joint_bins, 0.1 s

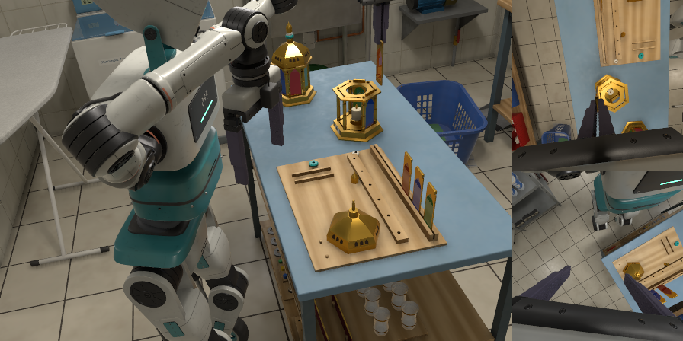R joints 155 48 -116 111 -43 100 -104, 320 -220 402, 0 0 -100, 32 95 0, 128. L joints 117 44 -109 34 -79 106 -79, 541 521 327, 0 0 -100, -92 -39 0, 6. Torso joints 391. Base. Camera 534 -1049 982, -21 79 -58, 98 19 -10

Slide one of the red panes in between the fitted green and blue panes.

128 128 128 128 128 128 128 255 128 134 128 133 127 127 127 0 128 128 128 128
